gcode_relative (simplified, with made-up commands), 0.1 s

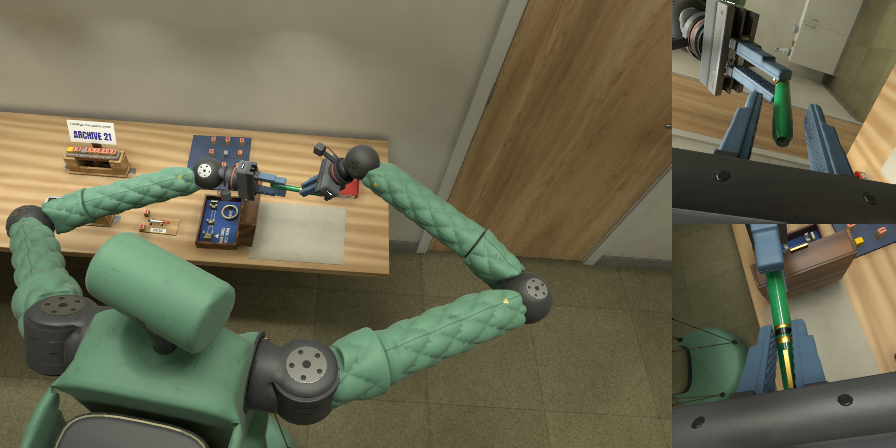R 641 -131 304, 0 68 -73, 100 0 0, 15. L 641 -64 294, -1 -100 -1, -8 1 -100, 38. Camera -223 -296 1482, 55 4 -84, 17 -98 6

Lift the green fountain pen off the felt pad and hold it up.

T1 G91 G1 X0.0 Y-0.1 Z0.0 A0.0 B0.0 C0.0 S0.0
T2 G91 G1 X-0.3 Y-1.7 Z-0.1
